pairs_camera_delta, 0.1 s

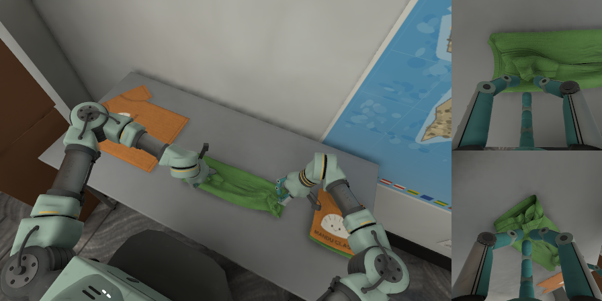R 209 169 863, -33 51 79, -94 -14 -30, 12, tips 0 -15 144, 12 7 143, -12 7 143. L -91 94 893, 12 24 96, 99 -12 -9, 27, tips 0 22 146, 18 -11 146, -19 -11 146. Base. Camera 888, 3 -53 -85

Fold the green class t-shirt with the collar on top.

R: position x=+4 y=+7 z=+11 rotation rx=-0.2 ry=-6.5 rz=+5.9 grip=+9 thumb thumb_x=+0 thumb_y=-6 thumb_z=+3 index index_x=+6 index_y=+3 index_z=+4 middle middle_x=-6 middle_y=+4 middle_z=+4 | L: position x=+0 y=+12 z=+8 rotation rx=+9.0 ry=+3.8 rz=-2.1 grip=-12 thumb thumb_x=+0 thumb_y=+0 thumb_z=+1 index index_x=+1 index_y=+0 index_z=+0 middle middle_x=+0 middle_y=-1 middle_z=+0 | base forward=+0 left=+0 turn_left=+0.0
